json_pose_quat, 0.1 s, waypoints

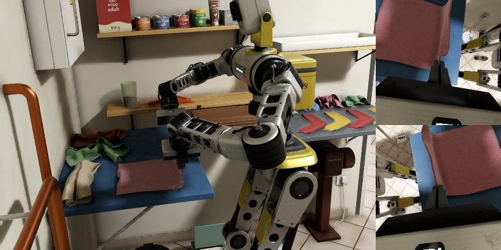R 335 -112 86, -2 58 -82, 100 -1 -3, 3. L 339 110 85, -4 -58 -82, -100 2 3, 3. Base. Camera 455 1224 588, -12 -94 -31, -99 14 -5
{"right": {"position": [0.335, -0.112, 0.086], "rotation": [0.222, -0.679, -0.669, -0.206], "gripper": 0.003}, "left": {"position": [0.339, 0.110, 0.085], "rotation": [0.226, 0.669, -0.679, 0.201], "gripper": 0.003}, "base": [0.000, 0.000, 0.000]}

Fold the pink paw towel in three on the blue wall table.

{"right": {"position": [0.341, -0.113, 0.080], "rotation": [0.239, -0.692, -0.651, -0.200], "gripper": 0.000}, "left": {"position": [0.345, 0.112, 0.080], "rotation": [0.241, 0.679, -0.666, 0.193], "gripper": 0.000}, "base": [0.000, 0.000, 0.001]}
